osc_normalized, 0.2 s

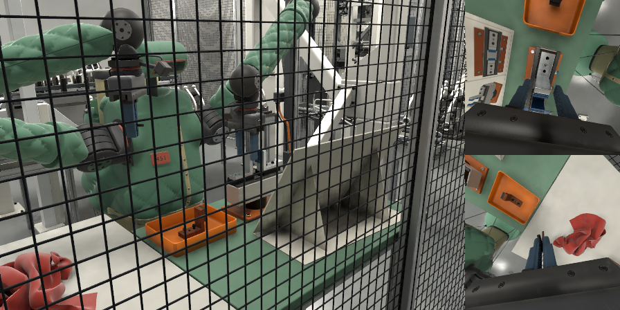R 512 -313 1130, 0 0 -100, 73 -69 0, 4. L 488 48 1000, 0 1 -100, -100 1 0, 46. Camera 1281 -689 1310, -73 63 -28, 66 75 -2

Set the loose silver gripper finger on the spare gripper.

[-0.002, -0.001, 0.001, 0.000, 0.000, 0.000, 1.00, 0.003, -0.061, 0.142, 0.006, 0.003, -0.188, 0.17]
